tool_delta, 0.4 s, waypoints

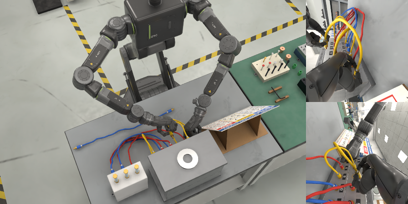R 85 1586 697, 46 68 -57, 88 -26 40, 4, tips 18 33 106, 18 59 108, 6 45 63, -10 43 56, -22 42 51. L 209 1684 708, 27 72 -64, 92 0 39, 4, tips 18 -33 107, 18 -59 109, 6 -46 62, -10 -43 56, -22 -42 51. Base. Camera 1745, -1 87 49, 100 1 0

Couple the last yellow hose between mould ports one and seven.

R500500500500500500496t501506498i501492495m500500500r500499500l501499501 L497501503500500500496t500492496i502509495m500500500r500501500l500500500 B500500500
